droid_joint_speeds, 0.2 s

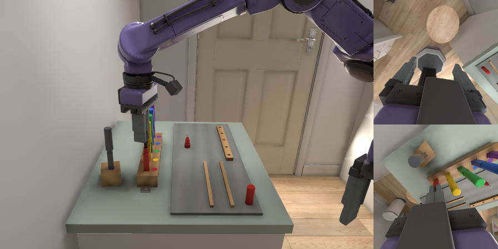R joints 127 11 -30 66 40 -75 35, 566 -494 124, 0 0 -100, -77 -63 0, 5. L joints 142 -4 40 91 -5 -69 67, 475 -7 165, 0 0 -100, 0 -100 0, 94. Torso joints 694. Camera 834 57 421, -54 -74 -40, -82 58 3

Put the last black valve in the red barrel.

[-0.06, 0.01, 0.02, 0.00, -0.01, 0.07, -0.03, 1.00, 0.00, 0.00, 0.00, 0.00, 0.00, 0.00, 0.00, 0.00, 0.000]
